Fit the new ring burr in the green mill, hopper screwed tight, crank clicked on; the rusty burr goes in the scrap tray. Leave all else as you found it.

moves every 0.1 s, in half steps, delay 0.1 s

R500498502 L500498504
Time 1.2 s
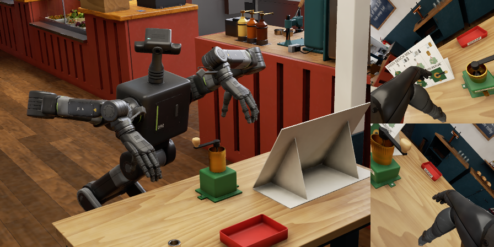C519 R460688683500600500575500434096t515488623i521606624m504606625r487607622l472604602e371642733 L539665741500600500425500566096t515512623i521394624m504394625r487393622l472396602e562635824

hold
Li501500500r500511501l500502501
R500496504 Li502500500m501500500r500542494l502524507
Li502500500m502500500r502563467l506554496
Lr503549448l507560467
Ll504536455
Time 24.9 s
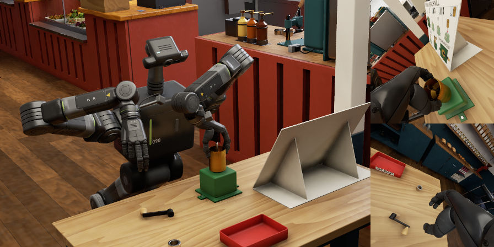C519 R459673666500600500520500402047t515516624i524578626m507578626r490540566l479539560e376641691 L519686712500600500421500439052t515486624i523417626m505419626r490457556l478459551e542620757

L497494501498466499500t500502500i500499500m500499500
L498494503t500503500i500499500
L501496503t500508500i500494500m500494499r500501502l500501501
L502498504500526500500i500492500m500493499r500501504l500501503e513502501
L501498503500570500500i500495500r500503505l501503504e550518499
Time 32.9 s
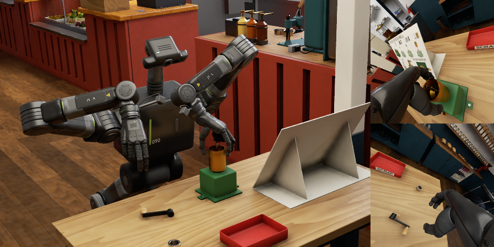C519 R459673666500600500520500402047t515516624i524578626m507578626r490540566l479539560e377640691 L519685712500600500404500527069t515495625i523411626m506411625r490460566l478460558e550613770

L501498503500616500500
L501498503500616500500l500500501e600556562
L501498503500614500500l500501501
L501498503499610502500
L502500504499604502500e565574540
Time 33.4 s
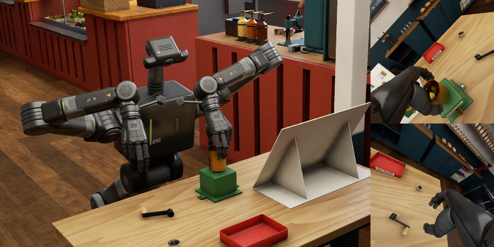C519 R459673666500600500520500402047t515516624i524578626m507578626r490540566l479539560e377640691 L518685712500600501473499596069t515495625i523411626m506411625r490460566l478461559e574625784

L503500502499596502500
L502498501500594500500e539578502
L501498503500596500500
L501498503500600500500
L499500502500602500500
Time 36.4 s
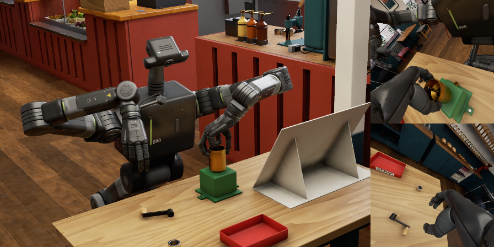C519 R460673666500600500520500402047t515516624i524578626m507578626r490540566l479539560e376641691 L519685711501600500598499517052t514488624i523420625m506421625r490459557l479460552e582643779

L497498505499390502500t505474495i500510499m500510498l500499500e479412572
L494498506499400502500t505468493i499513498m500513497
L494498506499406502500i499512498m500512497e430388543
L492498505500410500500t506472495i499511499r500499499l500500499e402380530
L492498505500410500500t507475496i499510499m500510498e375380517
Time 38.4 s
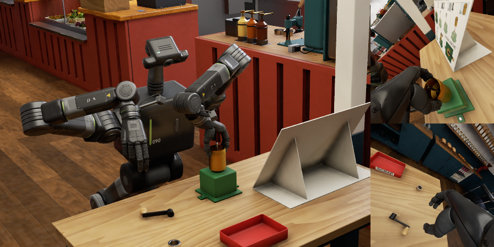C519 R459673666500600500520500402047t515516624i524578626m507578626r490540566l479539560e377641691 L519685712500600501430501429051t516486624i523419625m505420625r490457556l478458551e538617758

L501498498t499500500i500499500m500499500
L503498499t500501500i500499500m500499500
L502498501500522500500t501502500i499498500m500498500e514506497
L501498503500564500500t501503500i499498500m500498500e549520498
L500498504500598500500t500509500i500493500m501493499r500502503l500501503
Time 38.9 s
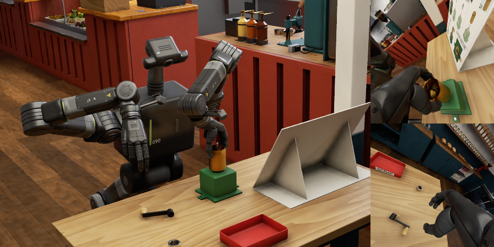C519 R459673666500600500520500402047t515516624i524578626m507578626r490540566l479539560e377640691 L519685712500600500438500421056t515487624i523415625m505417626r490457556l478458551e533615759

L501498503497608501500t499507500i501494500r500503504
L501496503498610499500i501497500m501497500r500502507l501502506e533478541
L500498504500610500500i501502500l501500504
L500498504500610500500r500501503e568504542
L501500503500608500500r500500502l500500502
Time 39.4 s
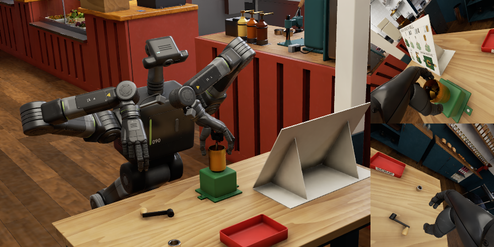C519 R459673666500600500520500402047t515516624i524578626m507578626r490540566l479539560e377640691 L519685712500600500400500502070t515495624i524410625m506411625r490460563l478460556e546614766

L502498501500608500500r500500502
L502498501500610500500r500500502
L501498503500610500500l501500501e590546560
L501498503500610500500
L501498503499608502500
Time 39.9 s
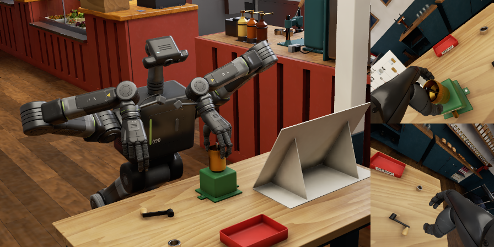C519 R459673666500600500520500402047t515516624i524578626m507578626r490540566l479539560e377640691 L519685712500600501445500584069t515495624i524411625m506411625r490460566l478460559e568622779

L501498503499606502500l500501501e571572546
L502500504500602500500
L501498503500600500500
Re500500500 L502498501499598502500e539608484
L500498500499602502500e527628458
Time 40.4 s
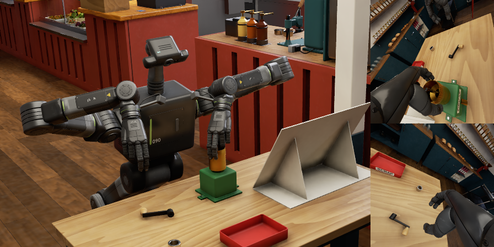C519 R459673666500600500520500402047t515516624i524578626m507578626r490540566l479539560e376640691 L519685712501600501534499594069t515495624i524411625m506411625r490460566l479461560e584640789

L503500502500608500500
L501500503500610500500
L499498502500610500500t500497500i500503500m500503500
L498498503500610500500t500491500i500509500m500509500
L499498502500600500500t500495500i500502500m500502500
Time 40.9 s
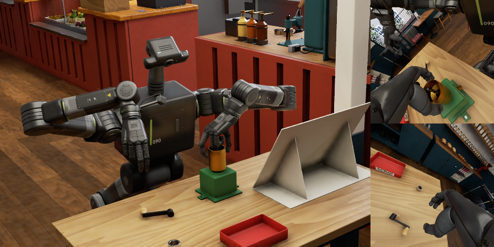C519 R460673666500600500520500402047t515516624i524578626m507578626r490540566l479539560e377641691 L519685712500600500596500528068t515495624i524412625m506412625r490460566l479461560e585662775

L499498502498564499500t501482499i499508500m500508499r500499498l500499498
Lt502469495i499513499m500513497r500500497l501500497
L500498504498504499500t502460490i498518497m499518495r500500497l501499497
Lm499514496r500500497l501499497
Lt503460488i498520496m500518495r500500497
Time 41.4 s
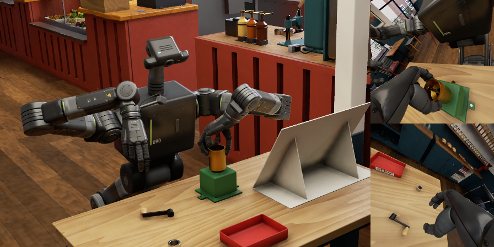C519 R460673666500600500520500402047t515516624i524578626m507578626r490540566l479539560e376641691 L519685712499600500598500481051t516487625i524420625m506421625r490460563l479461557e579665765

L496498502500488500500t503465491i499517497m500515497r500500497l500500498
L496498502501450498500t502470493i499514498m501512498r500500497l500500498e525490538
L498498503499412497500t502476496i499510499m500508499l500500498
L498498503498392499500t502482497i499507499m500505499r500499497l500499498
L498498503497390501500t502486498i499505499m500503499l500499498e535464575
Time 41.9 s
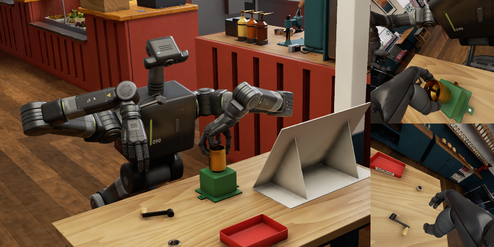C519 R459673666500600500520500402047t515516624i524578626m507578626r490540566l479539560e376641691 L519685712501600501599499512051t515487624i524421625m506421625r490460559l479460553e583663771

L496498502499390502500t503489499i499503500m500502500
L496498502500392500500t503487499i499504500m500503500r500498499l500499499
L496498502500394500500t504481498i499507499m500506499
L496498502498396499500t504479497i499508499m500507498e484430511
L495498504497396501500
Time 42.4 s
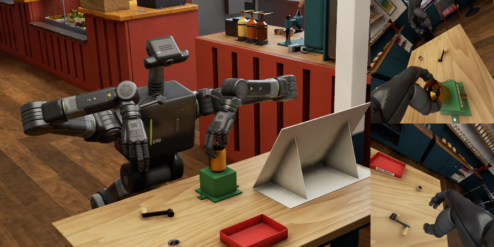C519 R460673667500600500520500402047t515516624i524578626m507578626r490540566l479539560e376641691 L519685712500600501549499587052t514488624i523421625m506420625r490458556l478458551e587652785

L495498504498390499500
L494498501498390499500t505480497i500509499m501508499
L494498501498390499500t505481498e428426442
L494498501498388499500
L494498501498388499500e410438437
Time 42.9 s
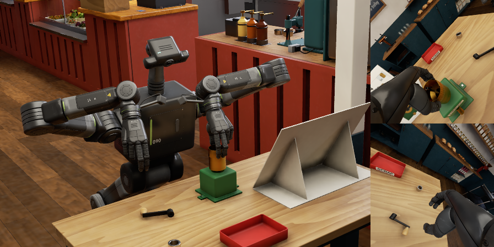C519 R460673666500600500520500402047t515516624i524578626m507578626r490540566l479539560e377641691 L519685712499600501459499591052t513487624i524420625m506420625r490457556l478458551e576635777

L496500500498388499500e401436448
L496500500498388499500t507482497i498510499m500510498e398438458
L497500501498388499500e395442468
L497500501498390499500e398450474
L498498499498388499500e409468475
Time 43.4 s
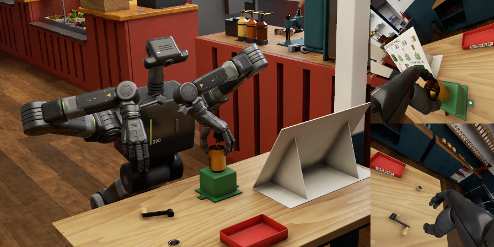C519 R460673667500600500520500402047t515516624i524578626m507578626r490540566l479539560e377640691 L519685712500600501401500517052t515485624i523419625m506419625r490457556l478458551e553620765

L499498497498388499500e448508462
L501500498497396501500t501484498i499513499e485536457
L502502501498408499500e469508478
L502498501498424499500e430466502
L500490500497452498500e437462512
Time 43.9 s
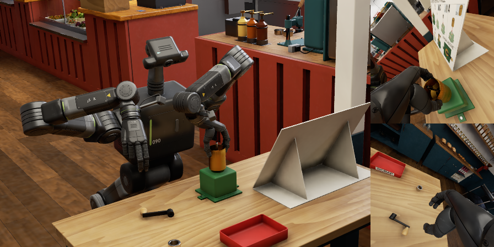C519 R460674666500600500520500402047t515516624i524578626m507578626r490540566l479539560e377641691 L519685712499600501426500432052t518486624i523419625m506420625r490457556l478458551e540619757

L500486500
L503488499t499483498i499512499
hold
hold
hold
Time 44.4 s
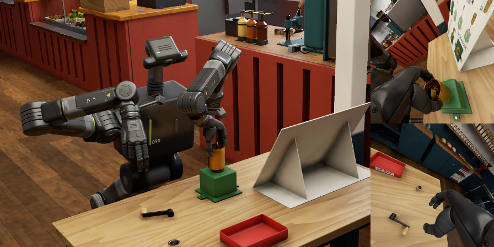C519 R459673666500600500520500402047t515516624i524578626m507578626r490540566l479539560e377640691 L518683711500600501442500419052t517487625i524420626m506421625r490457556l478458551e532614759

L502476504498502499500e508500503
L502454504500506500500e516500505
L502424504500512500500e505488515
L502404504500516500500t500481497i498509499m500507499e462462533
L504392505500518500500e424442551
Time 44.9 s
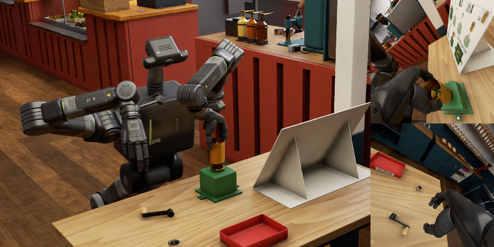C519 R459673666500600500520500402047t515516624i524578626m507578626r490540566l479539560e377640691 L519675712500600500439500421052t517487625i524420626m506421625r490457556l478458551e534613761

L511400512498518499500e416444556
L540440526498512499500e485464550
L573492542500504500500e569490537
L594524549502496501500e604502534
L594536549500492500500e601512535
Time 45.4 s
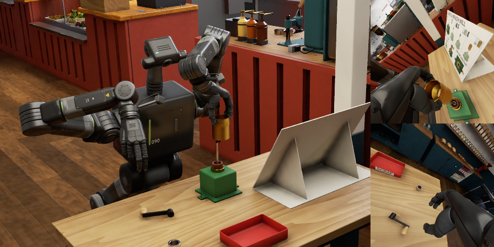C519 R459673667501600500520500402047t515516624i524578626m507578626r490540566l479539560e377640691 L526657716500600500430500429052t516487625i523420626m506420625r490457556l478458551e528603773

L587538549500492500500e593516534
L584538550500492500500
L586536551498492499500
L586538551501492498500
L589538550501492498500
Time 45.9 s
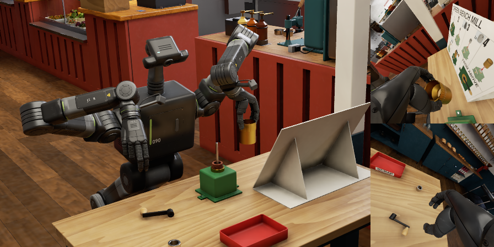C519 R459673666500600500520500402047t515516624i524578626m507578626r490540566l479539560e376640691 L549668729500600500435499424052t516487625i523420626m506420625r490457556l478458551e551606784

L589538550500490500500
L587538549500490500500
L581534548500492500500e542520542
L567528541501494498500
L548518529
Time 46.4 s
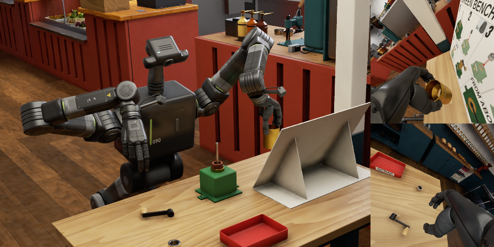C519 R460673666500600500520500402047t515516624i524578626m507578626r490540566l479539560e376640691 L571678741499600500441500419052t516487625i523420626m506420625r490457556l478458551e565611795

L524508515500498500500
Lt500482497m501509498
L501498503
hold
R502498504t500502500i500499500m500499500
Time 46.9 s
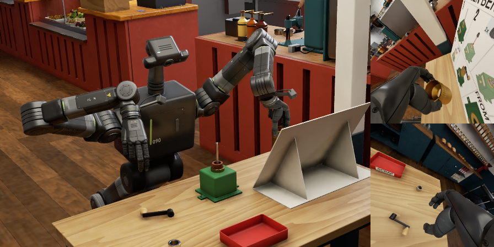C519 R460673666500600500520500402047t515516624i524578626m507578626r490540566l479539560e376640691 L578681745499600500442500418052t516487625i523420626m506420625r490457556l478458551e569613799

R516496515500498500500i500498500m500498500 L499496502
R534492529
R557488544500496500500e549456494
R575486558500494500500e568444494
R584486566500492500500e579440496
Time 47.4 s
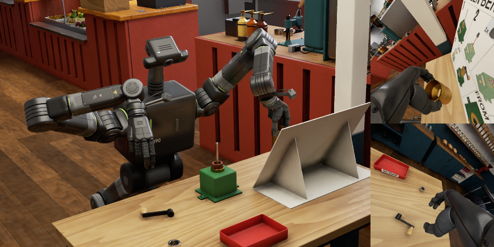C519 R466672671500600500521500402044t515517624i524576626m507576626r490540566l479539560e382636690 L578681744500600500442500418052t516487625i523420626m506420625r490457556l478458551e569613799

R585484567500492500500
R584486566500492500500
R584486566501494498500
R584486566501494498500e591456514
R584486566500492500500e593458522
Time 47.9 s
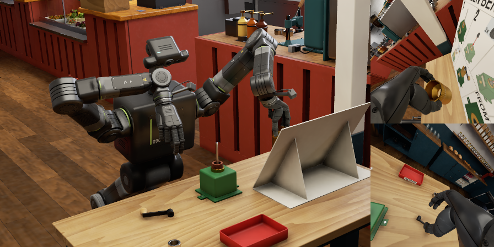C519 R488669688500600500527500404044t515518624i524576626m507576626r490540566l479539560e404622690 L578681745500600500442500418052t516487625i523420626m506420625r490457556l478458551e569613799

R584484566498492499500e591464525
R584486566501492498500e592472526
R584486566501494498500
R580496564501494498500
R561526549500492500500
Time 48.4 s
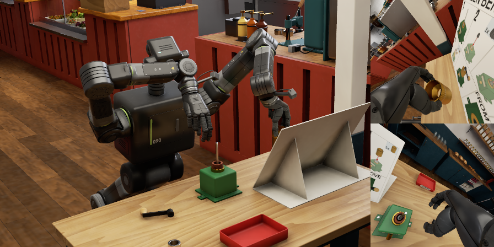C519 R510666705500600500533500406044t515518624i524576626m507576626r490540566l479539560e429613697 L578681745500600500442500418052t516487625i523420626m506420625r490457556l478458551e569613799

R539560532500492500500
R516584515499492497500e534520491
R502592504499492497500e524524485
R496588500501494498500e521526483
R497578501500496500500t500502500i500496500m500497500
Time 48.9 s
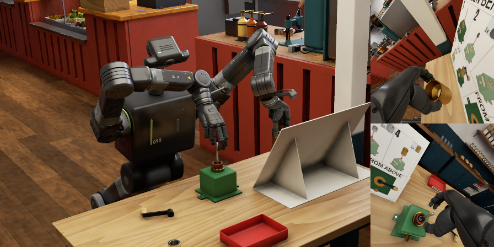C519 R520681712500600500540500408044t515518624i524576626m507576626r490540566l479539560e442616697 L578681745499600500442500418052t516487625i523420626m506420625r490457556l478458551e569613799

R497560501500496500500t500508500i500491500m500491500
R496542502t500502500i500498500m500498500
R497520501t501507499i499497499m500497499r500500499l500500499
Rt501511498i499495499m499495498r500500497l500500498
R497498501t501512498l501500497
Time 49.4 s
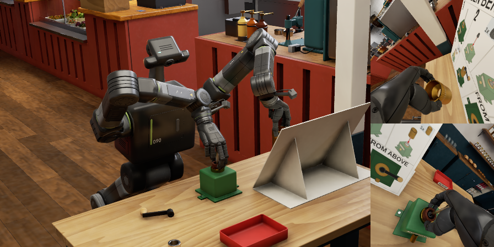C519 R520696712500600500542500409034t515522624i524571625m507572625r490540566l479539559e446621694 L578681745499600500442500418052t516487625i523420626m506420625r490457556l478458551e569613799

Rr500500497
Rt501512497i499494498m500493498r500500497l501501497
Ri499493498r500500497
R496498500t501512497r500500497l500500498
Rt500513497m500493498r500500497l500500498
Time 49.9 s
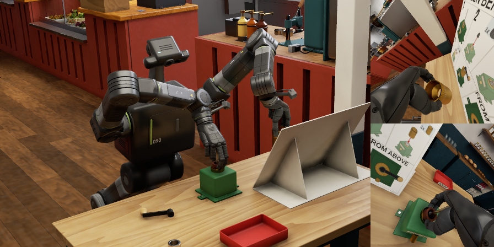C519 R520696712500600500542500409030t515524624i523569625m506570625r490540561l479540555e446621694 L578681745499600500442500418052t516487625i523420626m506420625r490457556l478458551e569613799

R496498500l500500498
Rr499501498l500501498
Rt501514497i499493499m500492498
Rl500501499
R497486501t501515497i499492499r500501499l500501499
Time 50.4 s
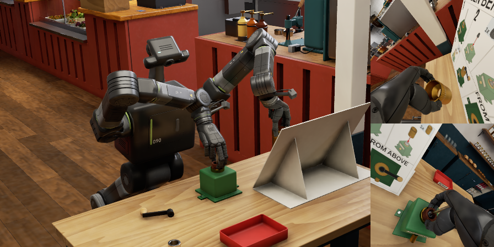C519 R519696712500600500542500409030t515524624i523569625m506570625r490541557l479541552e446621694 L578681745499600500442500418052t516487625i523420626m506420625r490457556l478458551e569613799

R497464501t501515496
R497434501t501516496r500501499
R497408501i499492498r500502499e470470516
R497392501t501517496e467466522
R496384500m500491497e469468523
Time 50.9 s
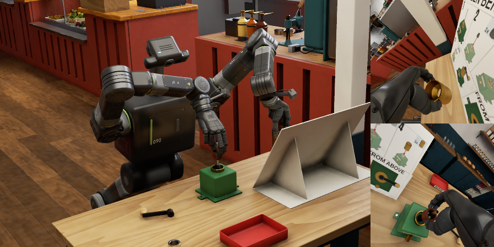C519 R520682712500600500542500409030t515525624i523569626m506570625r490543556l478541551e442617696 L578681745499600500442500418052t516487625i523420626m506420625r490457556l478458551e569613799

R501406479e476482511
R509442446
R514484416
R516516401
R518534395e497538465
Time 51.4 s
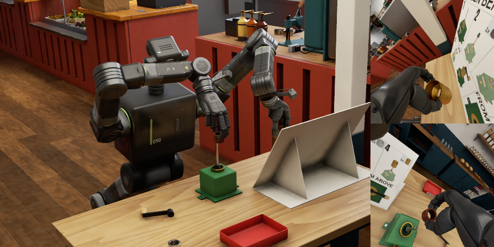C519 R522666700500600500542500409030t514525624i523568626m506570625r490543556l478541551e437615696 L578681745499600500442500418052t516487625i523420626m506420625r490457556l478458551e569613799

R517536399e499536468
R517534399e503538469
R517536399e505540470
R517538399e511544472
R518538395e516544475
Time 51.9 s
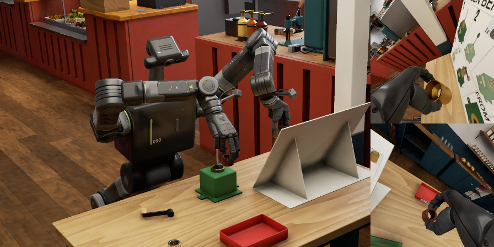C519 R527676673500600500542501409030t514525624i523568626m506570625r490543556l478541551e437625688 L578681745499600500442500418052t516487625i523420626m506420625r490457556l478458551e569613799

R519536398e519542479
R517536399e524542482
R518536402
R519536400
R518540402
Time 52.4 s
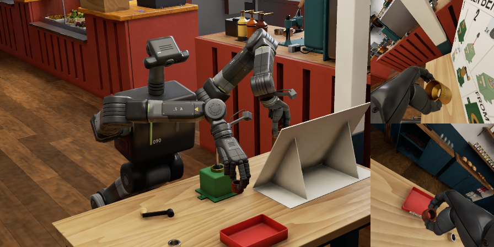C519 R533687647499600500542501409030t514525624i523568626m506570625r490543556l478541551e442636683 L578681745500600500442500418052t516487625i523420626m506420625r490457556l478458551e569613799

R517550411
R514558435
R507556467e522538495
R502538489e509522497
R500516500e503510499
